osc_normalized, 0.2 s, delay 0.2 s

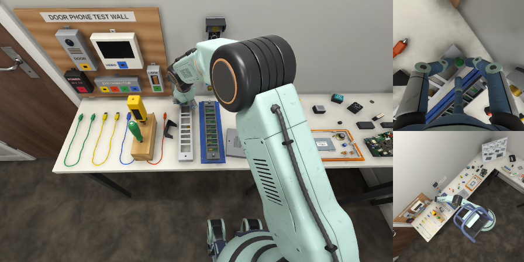R 591 251 50, 30 -1 -95, 29 -95 10, 38, tips 0 -22 147, 19 12 147, -31 18 146. Base. Camera 42 209 682, 52 -1 -85, -1 -100 0

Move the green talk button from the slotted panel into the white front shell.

[0.000, 0.000, 0.028, 0.000, 0.000, 0.000, 0.52, 0.000, 0.000, 0.000, 0.000, 0.000, 0.000, 0.025, -0.010, 0.000, 0.000, 0.000, 0.000]
